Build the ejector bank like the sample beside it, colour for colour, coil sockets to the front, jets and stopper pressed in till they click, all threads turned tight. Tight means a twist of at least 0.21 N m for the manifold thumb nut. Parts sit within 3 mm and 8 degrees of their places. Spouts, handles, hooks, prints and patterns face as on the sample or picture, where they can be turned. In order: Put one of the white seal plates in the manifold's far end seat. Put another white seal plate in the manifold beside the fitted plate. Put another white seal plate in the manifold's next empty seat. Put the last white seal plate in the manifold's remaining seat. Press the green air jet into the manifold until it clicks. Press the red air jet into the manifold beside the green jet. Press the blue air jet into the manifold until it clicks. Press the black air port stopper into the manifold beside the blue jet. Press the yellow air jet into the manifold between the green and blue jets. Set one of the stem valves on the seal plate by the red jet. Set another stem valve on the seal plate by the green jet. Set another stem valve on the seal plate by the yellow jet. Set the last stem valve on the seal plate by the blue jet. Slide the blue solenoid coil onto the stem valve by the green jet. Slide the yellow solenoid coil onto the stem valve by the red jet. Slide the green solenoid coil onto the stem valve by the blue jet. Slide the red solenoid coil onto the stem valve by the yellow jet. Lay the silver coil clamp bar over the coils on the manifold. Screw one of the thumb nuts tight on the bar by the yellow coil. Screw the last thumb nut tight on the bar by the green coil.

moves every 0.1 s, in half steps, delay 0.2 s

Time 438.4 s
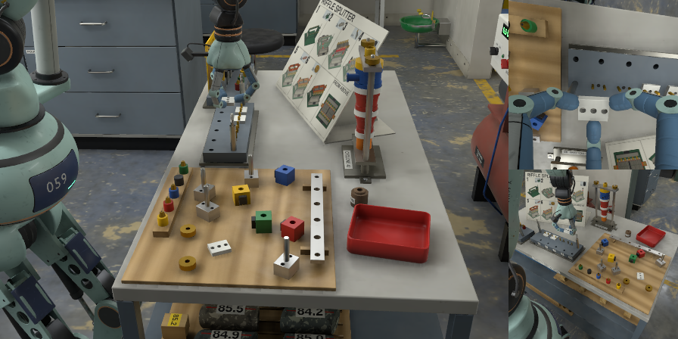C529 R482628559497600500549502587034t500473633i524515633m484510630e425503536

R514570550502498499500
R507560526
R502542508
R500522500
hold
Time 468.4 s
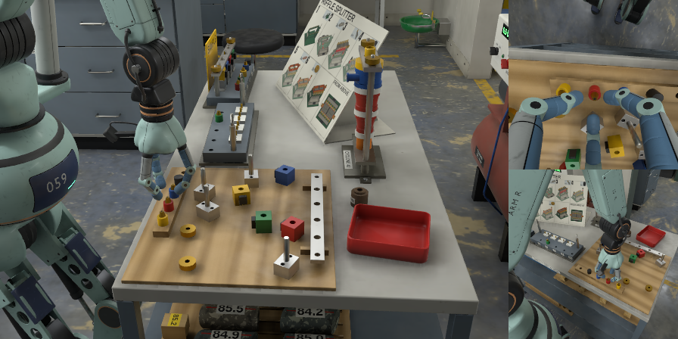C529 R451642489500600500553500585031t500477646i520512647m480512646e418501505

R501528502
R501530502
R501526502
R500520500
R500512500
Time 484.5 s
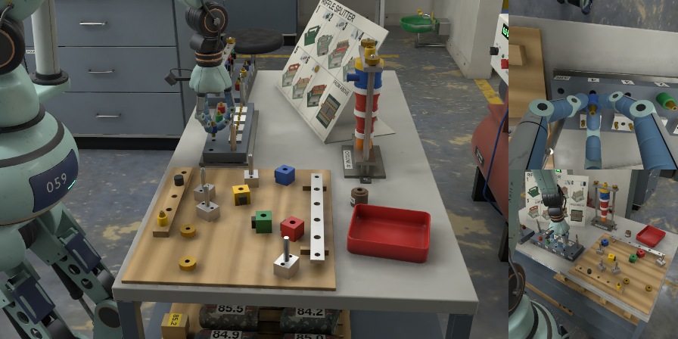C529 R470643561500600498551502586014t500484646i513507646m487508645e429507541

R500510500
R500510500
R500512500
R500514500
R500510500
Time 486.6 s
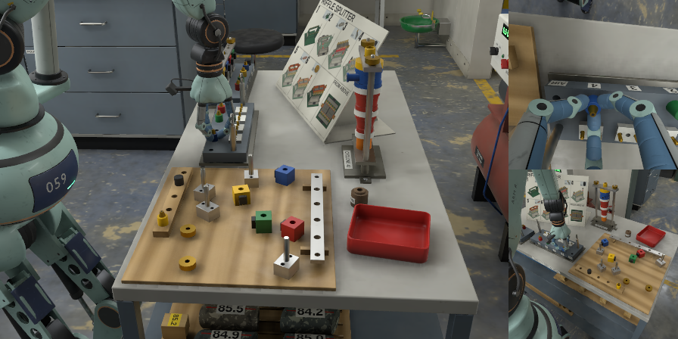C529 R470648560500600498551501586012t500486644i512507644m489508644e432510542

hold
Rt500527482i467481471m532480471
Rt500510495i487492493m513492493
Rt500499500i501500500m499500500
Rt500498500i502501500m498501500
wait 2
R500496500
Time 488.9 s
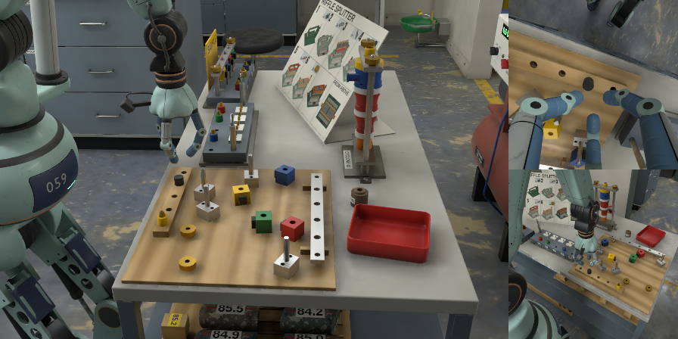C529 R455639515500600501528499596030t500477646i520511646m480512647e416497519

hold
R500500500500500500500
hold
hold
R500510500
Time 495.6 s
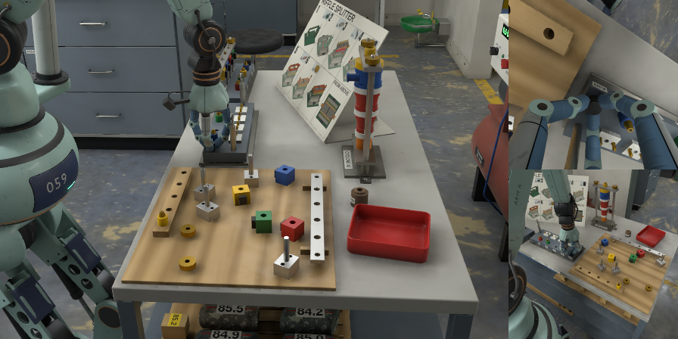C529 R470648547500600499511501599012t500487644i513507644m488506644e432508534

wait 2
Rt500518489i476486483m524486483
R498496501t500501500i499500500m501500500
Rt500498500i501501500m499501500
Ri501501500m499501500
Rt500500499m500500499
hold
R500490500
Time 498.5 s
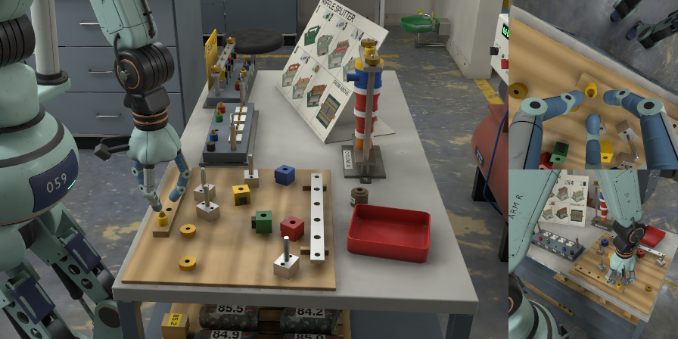C529 R450642477500600501514499599031t500477646i520512646m480512646e417502500

hold
hold
R501508502
R503518501
R502526499
R502530499
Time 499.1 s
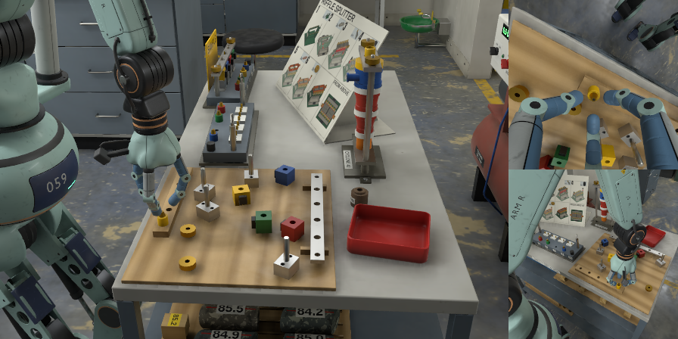C529 R450643477500600500514500599031t500477646i520512646m480512646e418503499

R500526500
R500520500
R500510500
hold
hold
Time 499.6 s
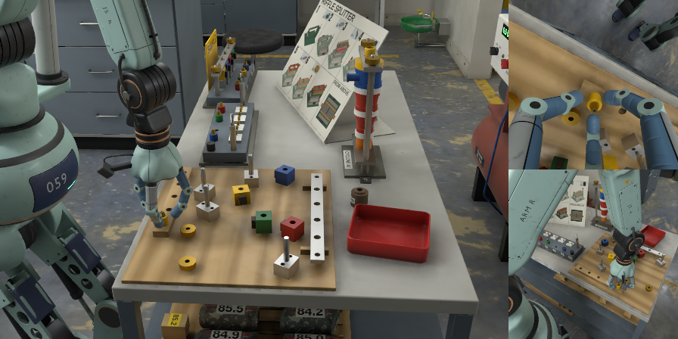C529 R450650476500600500514500599031t500477646i520512646m480512646e423507496

Rt500505500i496498500m504498500
hold
Rm504498500
Rt500505500i496498500m504497500
Ri496498500m504498500
Rt500501500i499499500m501499500
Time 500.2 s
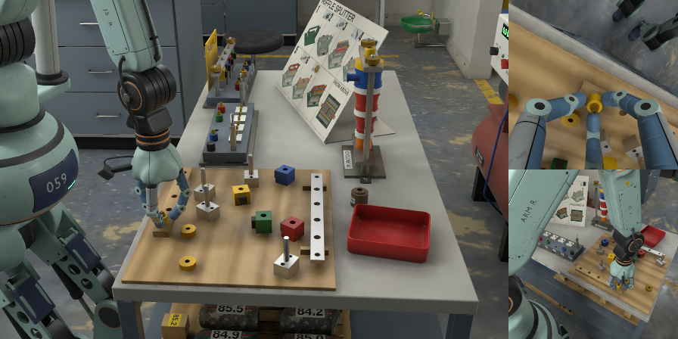C529 R450650476500600500514500599023t500481646i517510646m483510647e423507496

Rt500504498i494496497m506496497
Rt500509495i489493493m512493493
Rt500512494i484491491m516491491
hold
hold
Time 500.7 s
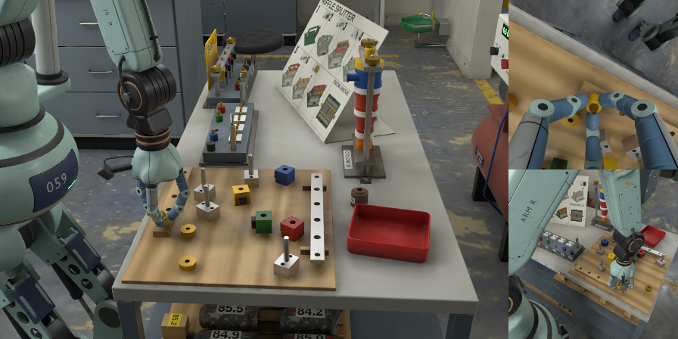C529 R450650476500600500514500599015t500485646i514508646m486507646e423507496

Ri486492493
hold
hold
R500484500
R501468506
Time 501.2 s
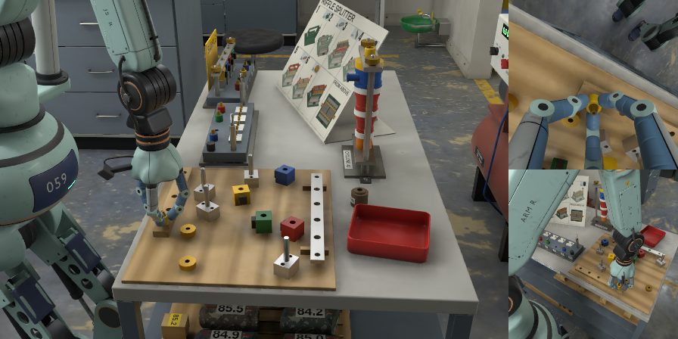C529 R450650476500600500514500599014t500485645i513508646m487507646e423507496

R506456531
R512450559
R518456582
R519468597500498500500
R520478603
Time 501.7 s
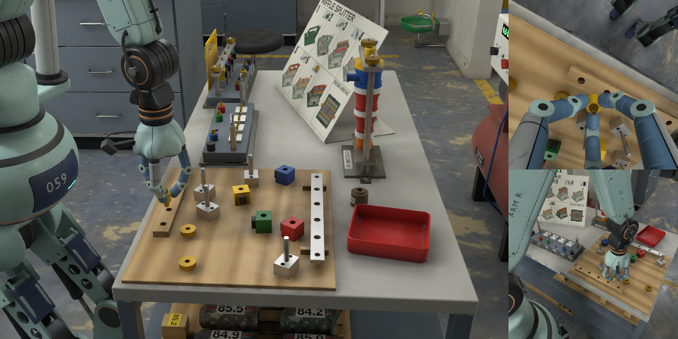C529 R452640485500600500514500599014t500485645i513507646m487507646e418501503

R520482603
R522486602
R523488604
R522492607500498500500
R522494607
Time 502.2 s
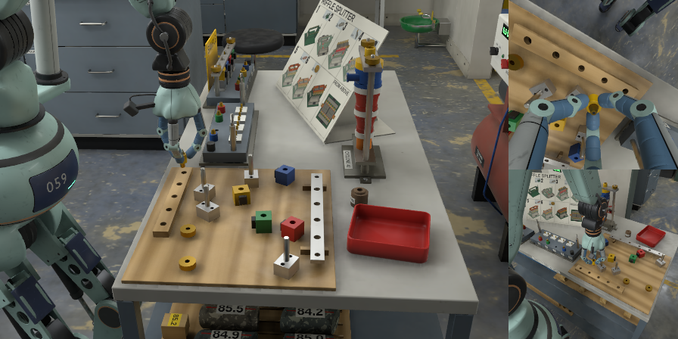C529 R458635513500600499513501599014t500485645i513507646m487507646e415497516

R522494607
R524496606
R523498604
R522502607
R522506607502498499500
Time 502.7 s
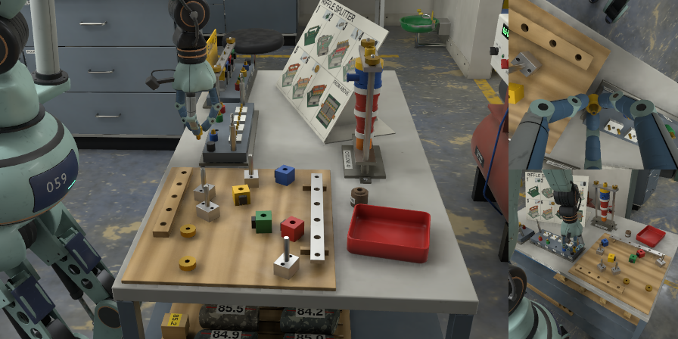C529 R464633541500600498512501599014t500485645i513507646m487507646e418497528

R523512604
R521524596
R519534583
R512536555
R506532527
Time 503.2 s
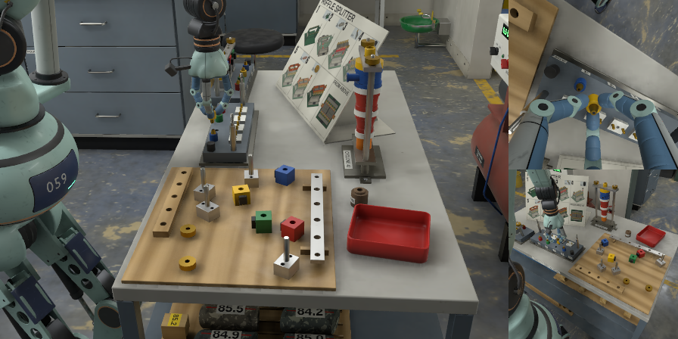C529 R470637569500600499511501599014t500485645i513507646m487507646e424503542

R501520506
hold
hold
hold
R500504500503500501500
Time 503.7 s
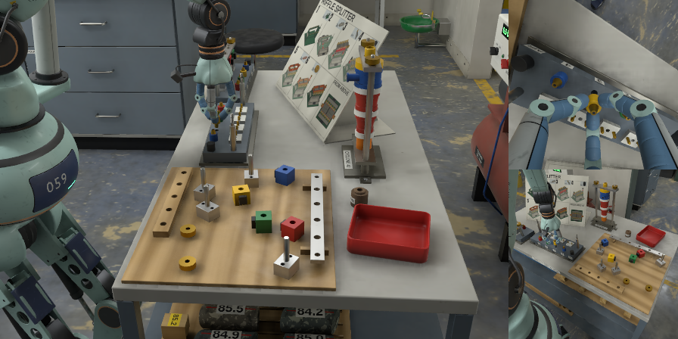C529 R472642574500600499511501599014t500485645i513507646m487507646e429509548

R501508502
R501510502501500502500
R498508501
R498510501
R500510500
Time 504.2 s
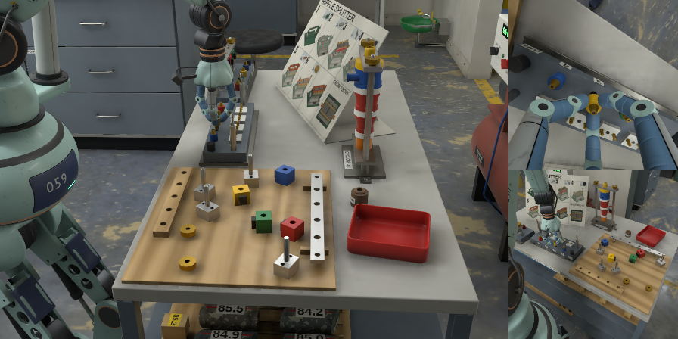C529 R472644574499600501511500599014t500485645i513507646m487507646e430509548

R500512500
R500514500
R500510500
hold
hold
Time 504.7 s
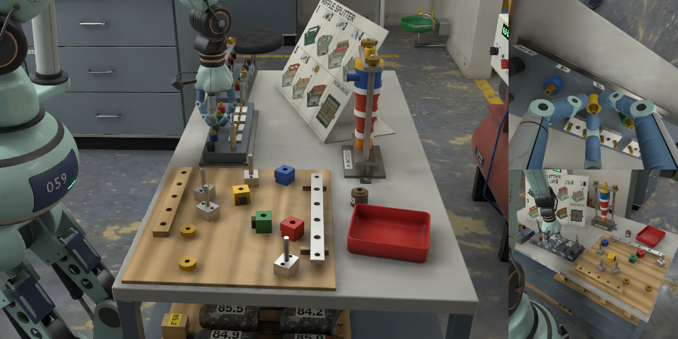C529 R471647574499600500511500599014t500485645i513507646m487507646e432511548

hold
Rt500520488i474486481m526487482
Rt500531478i463479464m538479465
R500504500t500535473i460477457m541477458
R500512500t500534474
R500516500
R500524500i460477459
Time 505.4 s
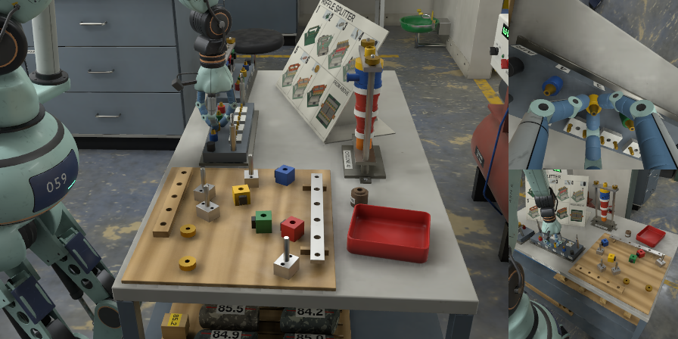C529 R471647574500600501511500599012t500487645i513507645m487507645e432512549

R500526500m540477458
R501526502
R501520502
R501510502
R501504502
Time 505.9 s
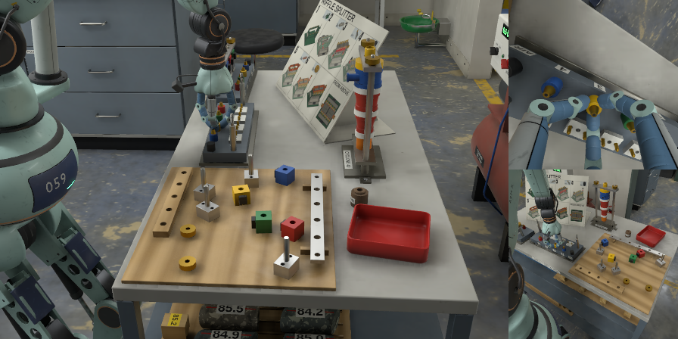C529 R472648574500600501511499599012t500487644i513507644m488507644e433512549

R501498502
R500496500
R500496500
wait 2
Rt500519489i476486483m524486483
Rt500499500i499500500m501500500
Rt500498500i501501500m499501500
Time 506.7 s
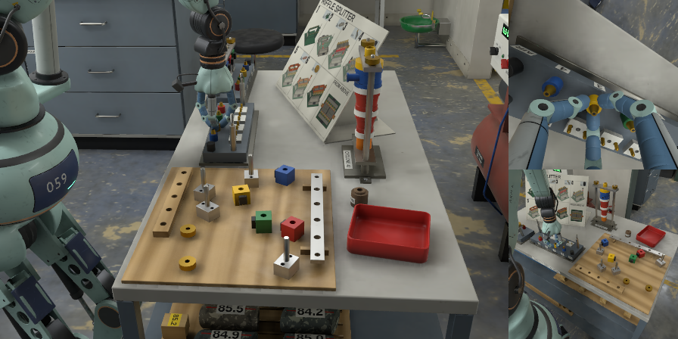C529 R472648574500600500511500599012t500487644i513507645m488507645e432512549

Rt500498500i502501500m498501500
hold
hold
R500492500t500500499
R500480500
R501458497
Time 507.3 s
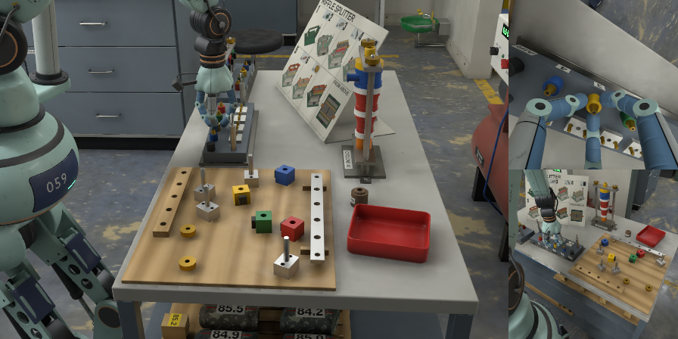C529 R472647574500600501511500599019t500483645i516509645m485508646e432512548

R504436491t500499501i501501500m499501500
R509422475t500497502i499500500m501500500
R516424455t500503499i492496496m508496496
R525438434500502500500t500498501i501501501m498501501
R533454420t500498501i503502502
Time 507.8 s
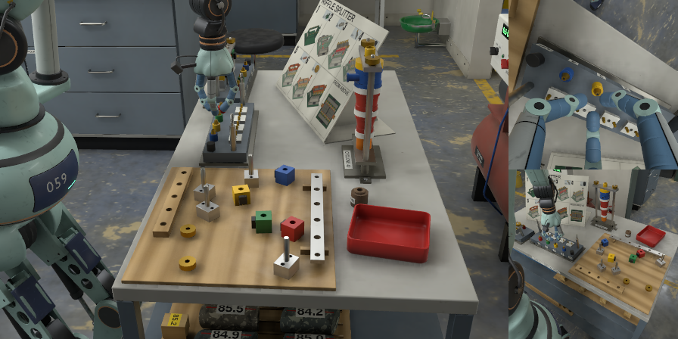C529 R473634572500600501511499599020t500482645i516509645m485509645e425504544

R536472412498502501500
R536486407498502501500
R535496406
R536502407499502498500
R536510407499504498500
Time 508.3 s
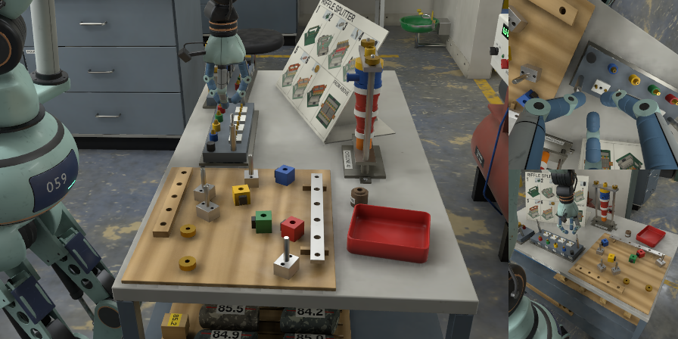C529 R481623550499600501513499599023t500480646i517510647m483510646e421500532

R536518407
R532530416
R528542430497502499500
R519546448
R511540474
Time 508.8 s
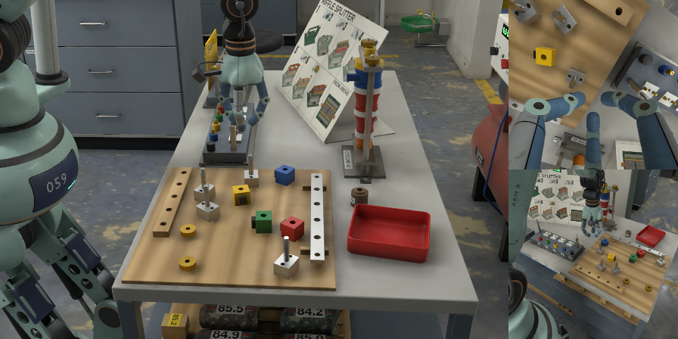C529 R490627525500600501515499599023t500480646i517510647m483510646e427504523

R502526492
hold
hold
R500500500
hold
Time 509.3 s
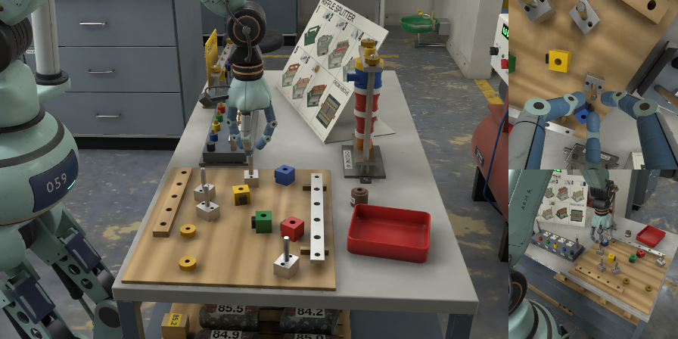C529 R492635518500600500516500599023t500480646i517510647m483510646e433509520

R500506500
R500514500
R502522499500498500500
R502528499
R500528500
